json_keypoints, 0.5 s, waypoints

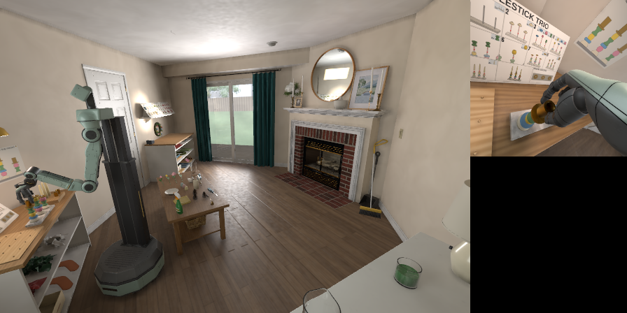R 319 -449 183, -1 -1 -100, -9 -100 1, 5, tips 6 39 149, 35 72 150, 8 53 83, -14 51 74. Base. Camera 1353 1292 853, -94 -16 -29, -15 99 -4
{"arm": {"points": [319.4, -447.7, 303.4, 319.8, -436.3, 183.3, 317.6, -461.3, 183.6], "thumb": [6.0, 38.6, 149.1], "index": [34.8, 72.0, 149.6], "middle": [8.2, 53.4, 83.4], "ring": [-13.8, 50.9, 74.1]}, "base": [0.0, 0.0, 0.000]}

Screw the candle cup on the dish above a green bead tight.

{"arm": {"points": [320.2, -447.7, 303.5, 320.3, -438.9, 183.4, 318.5, -458.8, 183.6], "thumb": [24.7, 51.8, 143.9], "index": [24.0, 61.6, 144.5], "middle": [8.2, 53.4, 84.4], "ring": [-13.8, 50.9, 73.9]}, "base": [0.0, 0.1, 0.000]}
